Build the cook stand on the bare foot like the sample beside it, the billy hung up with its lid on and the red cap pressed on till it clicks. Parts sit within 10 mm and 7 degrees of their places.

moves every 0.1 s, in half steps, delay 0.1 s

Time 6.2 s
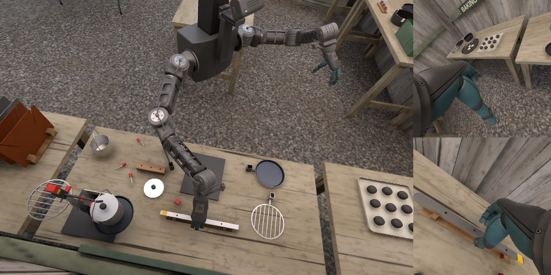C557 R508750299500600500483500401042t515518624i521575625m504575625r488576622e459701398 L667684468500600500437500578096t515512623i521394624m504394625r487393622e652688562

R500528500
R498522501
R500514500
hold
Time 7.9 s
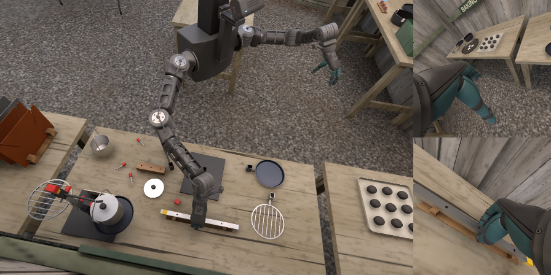C557 R508756299501600499483499401019t515529624i521562626m504565626r487561622e459703398 L667684468500600500437500578096t515512623i521394624m504394625r487393622e652688562

Rt501505498i500498499m500498499r500498499
Rt501515495i500493497m500495498r500497499
Rt502524491i499488495m500492497
Rt502524491i499487495r501496499
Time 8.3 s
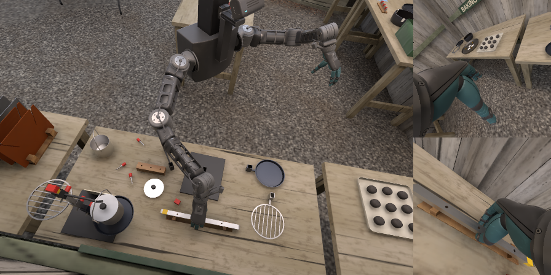C557 R508756299501600499483499401015t515531624i521561625m504562624r487561622e459703398 L667684468500600500437500578096t515512623i521394624m504394625r487393622e652688562

Ri499487495
hold
hold
hold
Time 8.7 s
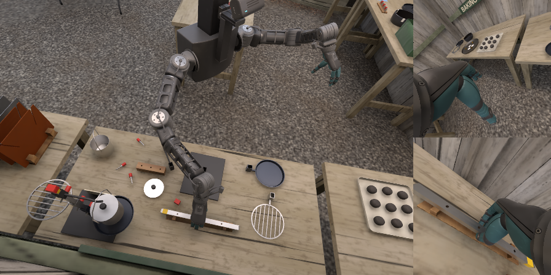C557 R508756299501600499483499401015t515531623i520561625m504561624r488561622e459703398 L667684468500600500437500578096t515512623i521394624m504394625r487393622e652688562

hold
hold
R499498498
hold
hold
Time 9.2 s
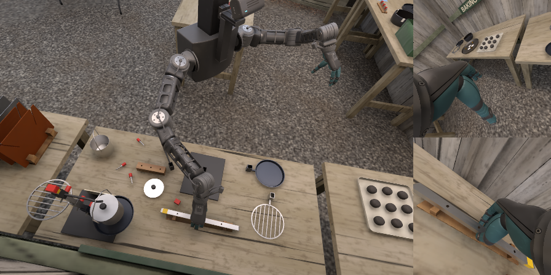C557 R508756299501600499483499401015t515532623i520561625m504561624r488560622e459703398 L667684468500600500437500578096t515512623i521394624m504394625r487393622e652688562

hold
R500472500
R501442497498500501500
R503422489492494498500
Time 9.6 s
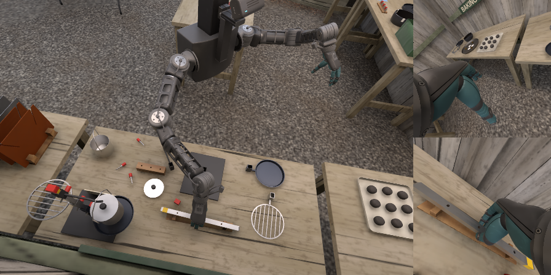C557 R508750299501600499483499401015t515532623i520561625m504561624r488560622e459701398 L667684468500600500437500578096t515512623i521394624m504394625r487393622e652688562

R504418484485488498500
R506426478477482497500
R507438473474480495500
R509446472471478494500
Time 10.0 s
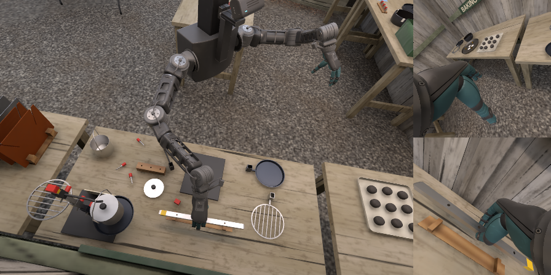C557 R509735294504599484494484401015t516532623i520561625m504561624r488560622e454698399 L667684468500600500437500578096t515512623i521394624m504394625r487393622e652688562

R509446472470478497500
R508446474470478497500t501522492i500486495r500496498e473488509
R506444478470478497500
R504442484470478497500
